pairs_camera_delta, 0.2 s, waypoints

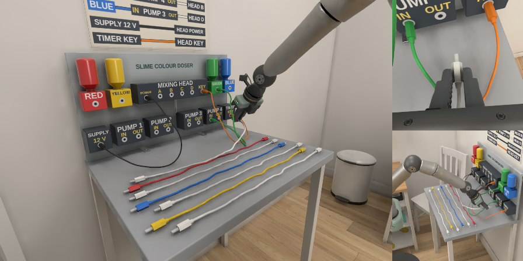R 173 -51 871, -27 60 76, 88 -17 45, 13. Camera 287, -4 -96 -28

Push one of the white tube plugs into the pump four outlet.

position x=-16 y=-1 z=+17 rotation rx=+1.9 ry=-6.3 rz=-0.2 grip=-13
